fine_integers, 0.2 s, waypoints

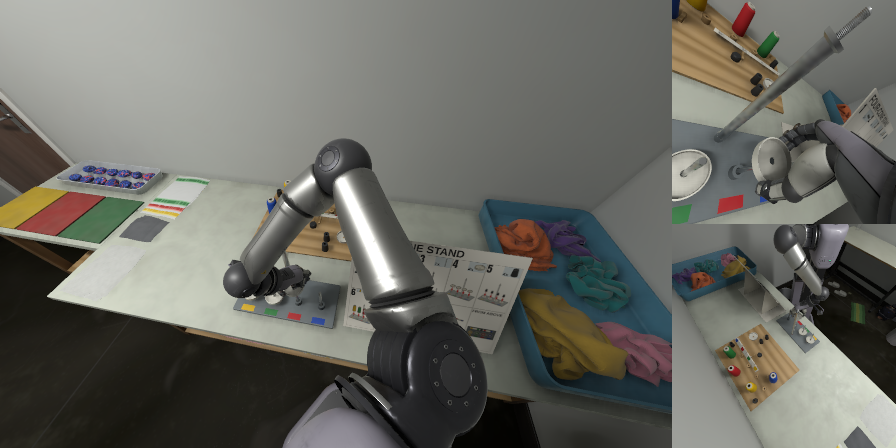R 389 -176 131, 0 0 -100, -10 -99 0, 53, tips 12 7 104, 20 72 105, 5 71 105, -8 36 47. Base. Head -45 49. Camera 106 -57 716, 46 -47 -75, -71 -70 0
38906,-17577,13065,31335,-1601,-61,5253,1248,653,10432,2023,7224,10546,516,7107,10516,-820,3584,4720,0,0,0,-7913,8493

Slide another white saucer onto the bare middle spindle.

38906,-17577,12465,31388,-1606,37,3798,1264,1633,10440,1969,6736,10541,517,6573,10477,-817,3498,4706,5,4,-1,-7790,8457
